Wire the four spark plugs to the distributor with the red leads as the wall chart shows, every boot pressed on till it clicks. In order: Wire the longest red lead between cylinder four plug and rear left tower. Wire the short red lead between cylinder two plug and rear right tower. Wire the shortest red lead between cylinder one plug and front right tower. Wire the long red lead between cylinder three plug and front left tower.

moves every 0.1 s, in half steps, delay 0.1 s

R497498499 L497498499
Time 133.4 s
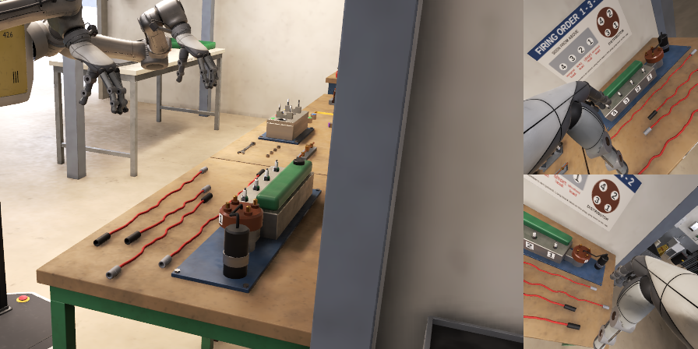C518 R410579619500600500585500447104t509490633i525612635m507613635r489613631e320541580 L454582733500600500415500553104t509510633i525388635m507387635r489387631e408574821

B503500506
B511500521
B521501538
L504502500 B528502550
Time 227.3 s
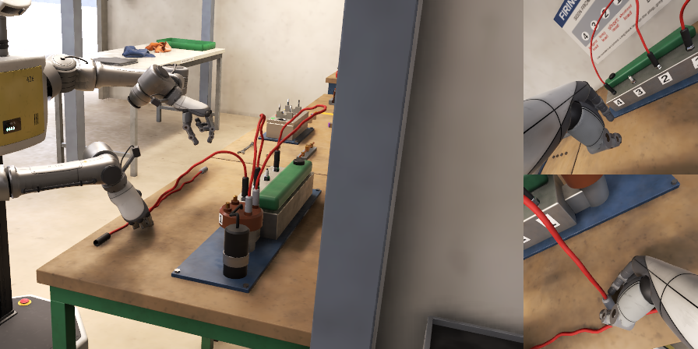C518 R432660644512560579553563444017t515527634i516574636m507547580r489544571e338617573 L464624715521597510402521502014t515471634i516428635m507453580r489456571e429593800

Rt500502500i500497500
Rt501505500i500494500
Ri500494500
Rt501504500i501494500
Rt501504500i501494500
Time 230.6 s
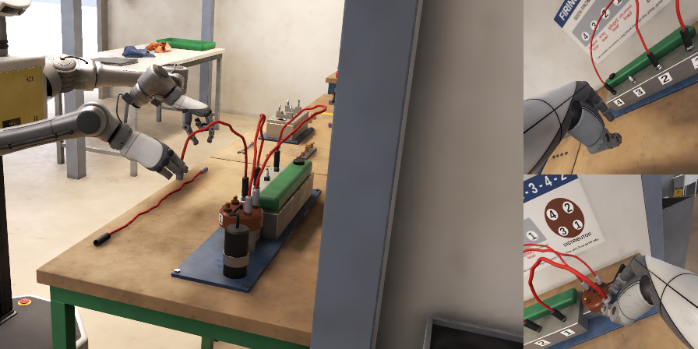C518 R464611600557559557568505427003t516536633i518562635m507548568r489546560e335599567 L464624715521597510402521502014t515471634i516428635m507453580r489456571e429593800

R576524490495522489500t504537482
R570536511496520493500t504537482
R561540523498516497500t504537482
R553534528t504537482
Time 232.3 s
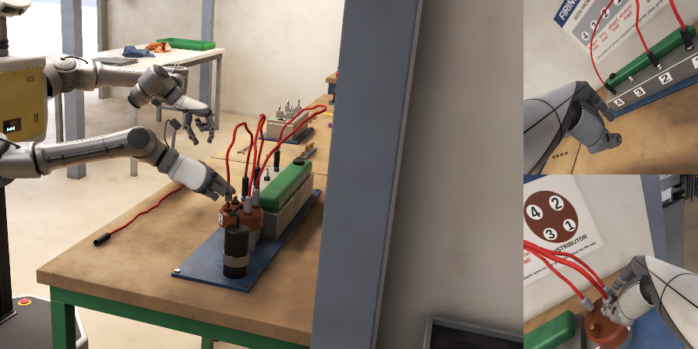C518 R489626605568556547556502417003t516536633i518562635m507548568r489546560e356607580 L464624715521597510402521502014t515471634i516428635m507453580r489456571e429593800

R497512502t504537482
Rt504537482i507464480
Rt504537482
Rt504537482
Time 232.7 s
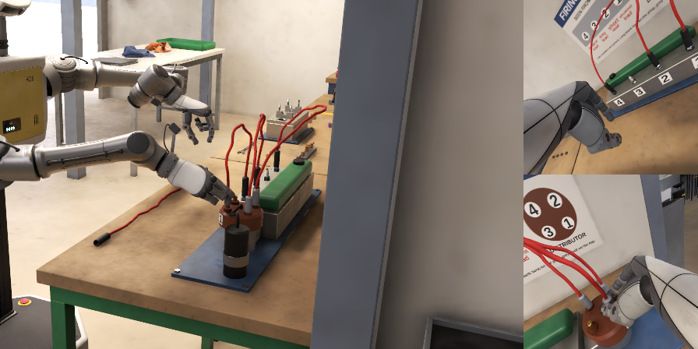C518 R489627605568555547556502417003t516536633i518562635m507548568r489546560e355608581 L464624715521597510402521502014t515471634i516428635m507453580r489456571e429593800

Rt504537482
Rt504537482
R498504501t504537482
R498508501t504537482i507463479
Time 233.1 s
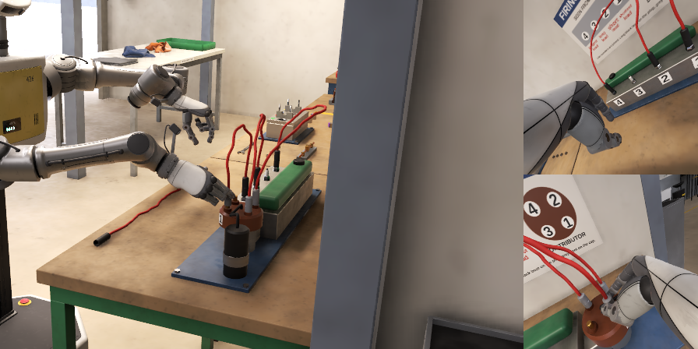C518 R489628605568556547556502417003t516536633i518562635m507548568r489546560e355608581 L464624715521597510402521502014t515471634i516428635m507453580r489456571e429593800

R498514501t504537482
R498522501t504537482
R498530501t504537482
R498534501t504537482
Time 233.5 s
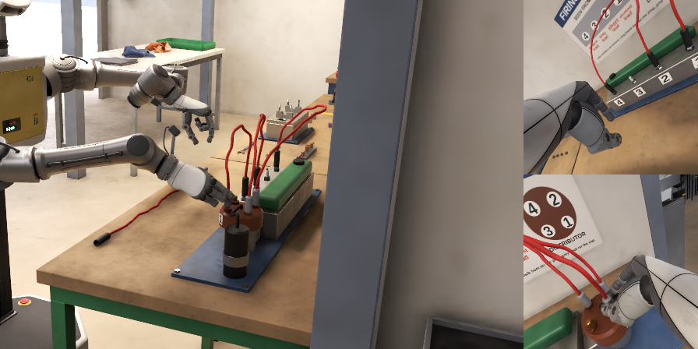C518 R488629605569555547556501417002t516536633i518562635m507548568r489546560e355609581 L464624715521597510402521502014t515471634i516428635m507453580r489456571e429593800

R500532500t504536482
R500530500t504536483
R500528500t504536483
R500520500t504536483
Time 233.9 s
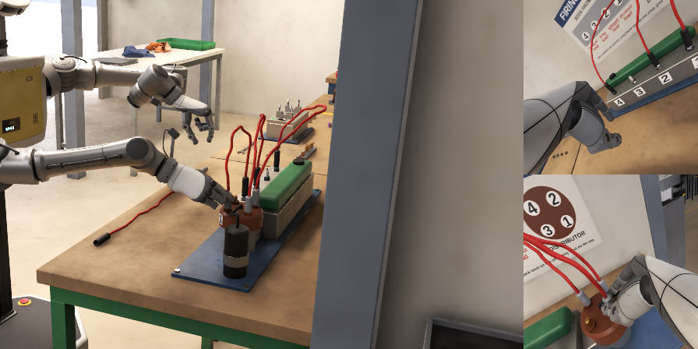C518 R488630605569554548556501417002t516537633i518562635m507548568r489546560e355610581 L464624716521597510402521502014t515471634i516428635m507453580r489456571e429593800

R500512500t504536483
R498502501t504536483
R498496501t504536483
R498496501t504536482
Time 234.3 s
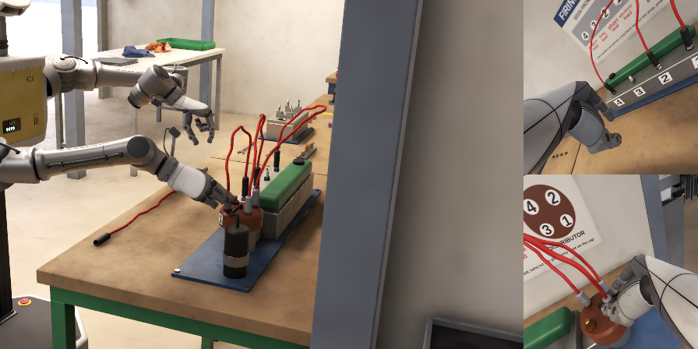C518 R489630605568556547556502417003t516536633i518562635m507548568r489546560e355609581 L464624715521597510402521502014t515471634i516428635m507453580r489456571e429593800

Rt504537482
Rt504537482
Rt504537482
Rt503528489i505471486
Rt501510497i501489496
Rt500499500i501500500
Ri500501500
hold
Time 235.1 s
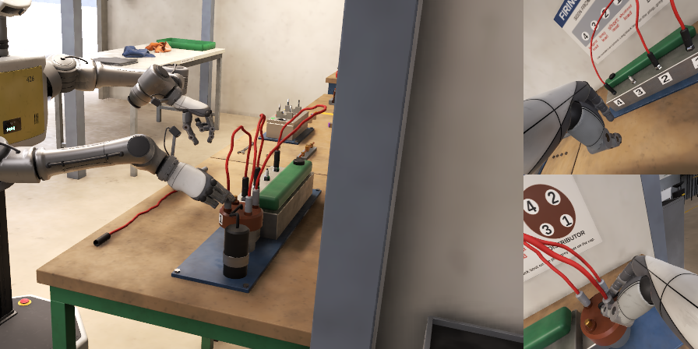C518 R489629605568556547556502417006t516534634i518564636m507548568r489546560e355608581 L464624715521597510402521502014t515471634i516428635m507453580r489456571e429593800

Rt500500499i500500499
Rt500498499i500502499
Rt499494500i499507500m500500502r500499503
Rt499492501i499511500m500497505r500498506
Rt499495501i499508500m500499507r500497507
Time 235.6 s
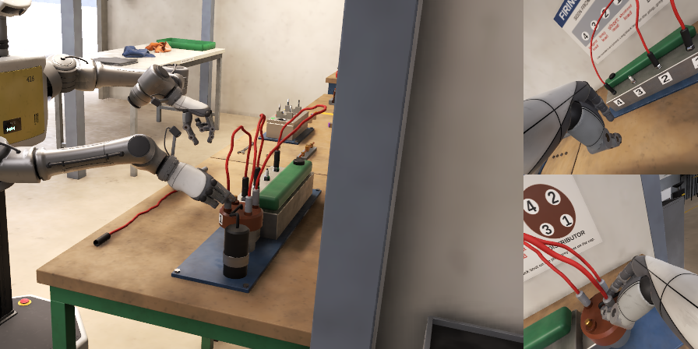C518 R489629605568556547556502417012t515530633i517569635m507548569r489546562e355608581 L464624715521597510402521502014t515471634i516428635m507453580r489456571e429593800

Ri500503500m499500507r500499506
Rm499501506r500500505
Ri500499500m500499503r500500503
R498500501m500500502r500500502
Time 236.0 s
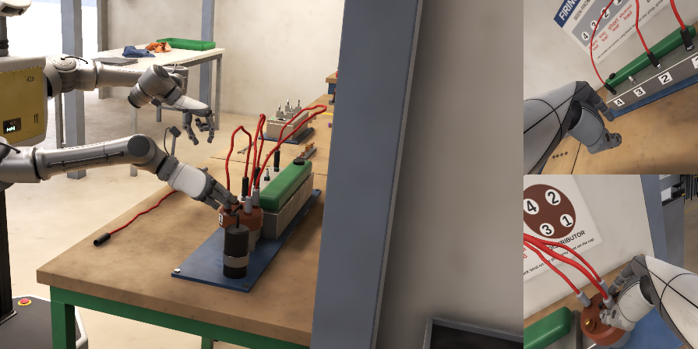C518 R489629605568556547556502417018t515526634i517575635m507547578r489544570e355608581 L464624715521597510402521502014t515471634i516428635m507453580r489456571e429593800

Rm500500502
hold
R496498500 L498500501502500499500
R488492496 L500500512504500500500
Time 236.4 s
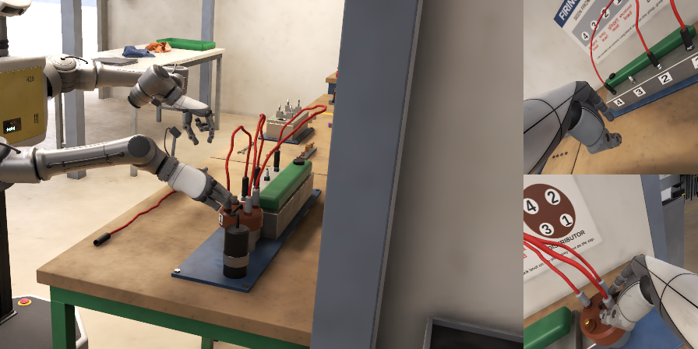C518 R489630605568556547556502417018t515526634i517575635m507546580r489544571e355608581 L464624715521597510402521502014t515471634i516428635m507453580r489456571e429593800

R479484489 L502502527507502500500
R466470479 L506506551514506503500
R452458471 L508510573521508503500
R437452471 L508518589525510503500
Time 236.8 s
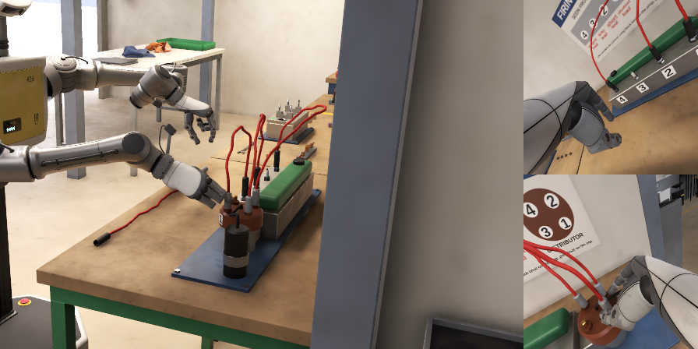C518 R483626601568556547556502417018t515526634i517575635m507546580r489544571e349606575 L466625723520596517402519507014t515471634i516428635m507453580r489456571e426591807

R423452475497498499500 L507526595528510504500e466478563
R413456485491496505500 L502536595532510506500
R412464495486494511500 L496546589532512506500
R430478508479492515500 L491556583534512505500
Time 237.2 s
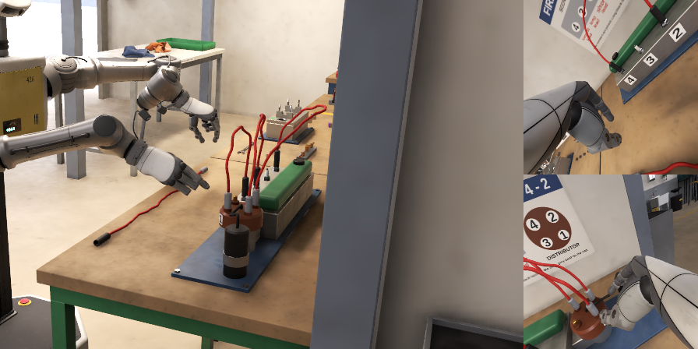C518 R467616597567559545556499417018t515526634i517575635m507546580r489544571e335599567 L467632744519591537403513518014t515471634i516428635m507453580r489456571e418587821

R453492520474490519500 L485564578534512505500
R473500524473488521500 L482568563529510505500
R482504528473488524500 L480564548526510505500
R484508527472488522500 L481548530521508503500
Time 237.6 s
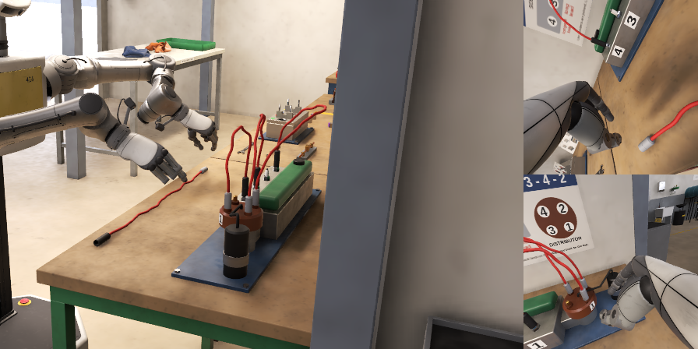C518 R457616600555575537563492422018t515526634i517575635m507546580r489544571e335592566 L464646760520581555404504529014t515471634i516428635m507453580r489456571e413591827

R484508527472488522500 L486534518513504502500e501514497
R481508526473490521500e530482514 L491518508e502506496
R481508526473490521500
R477512524472490522500 L497498499500500500500
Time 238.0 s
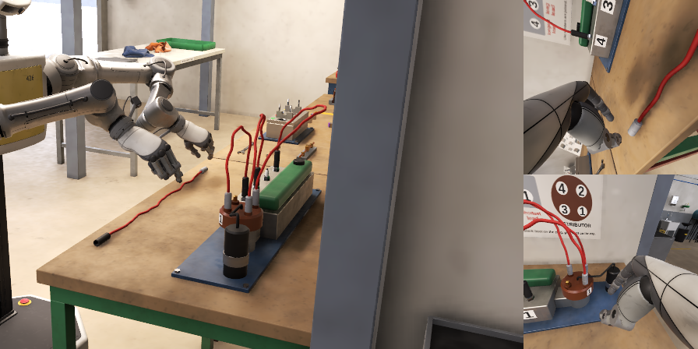C518 R453619606539589523570488430018t515526634i517575635m507546580r489544571e340587568 L462652764521576561405501532014t515471634i516428635m507453580r489456571e413592827

R476514522472490522500
R473518521473490521500
R469520519473490521500 L498498501
R464524518473490521500
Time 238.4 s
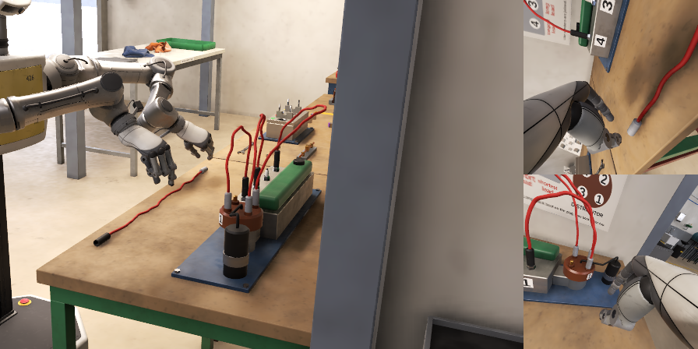C518 R447623609523597506577485438018t515526634i517575635m507546580r489544571e345583571 L462652764521576561405500532014t515471634i516428635m507453580r489456571e413592827

R462526519473488521500
R460530515472488522500
R458532512472490522500
R455536511473490521500
